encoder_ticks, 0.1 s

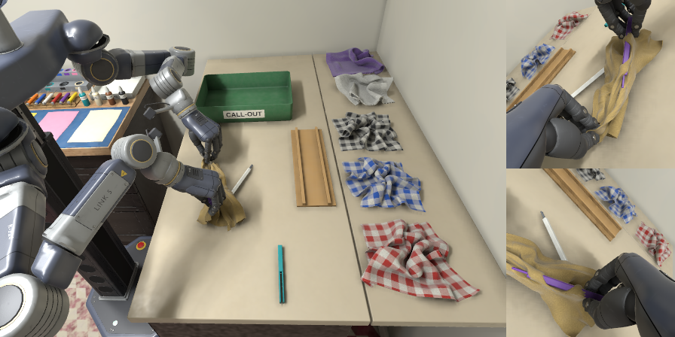R joints 57 78 -83 124 55 -79 52, 434 -148 52, 0 1 -100, 97 24 0, 0, tips 15 47 121, 21 56 126, 4 52 124, -13 48 122, -27 51 109. L joints 44 71 -87 125 47 -73 52, 401 37 33, 2 -11 -99, -86 50 -7, 0, tips 13 -43 123, 22 -50 126, 5 -50 127, -12 -47 121, -28 -49 109. Torso joints 561. Base. Camera 602 -637 641, -7 71 -70, 100 4 -7
2695,2939,1105,3459,2678,1154,2635,0,15,47,121,21,56,126,4,52,124,-13,48,122,-27,51,109,2544,2853,1054,3475,2582,1221,2644,0,13,-43,123,22,-50,126,5,-50,127,-12,-47,121,-28,-49,109,561,0,0,2048

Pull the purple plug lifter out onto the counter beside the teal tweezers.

2705,2940,1110,3457,2685,1156,2623,0,20,75,104,20,34,115,5,43,119,-13,48,122,-27,51,109,2546,2853,1054,3476,2584,1221,2641,0,20,-78,103,19,-28,114,6,-35,119,-12,-48,122,-28,-49,109,561,0,0,2048
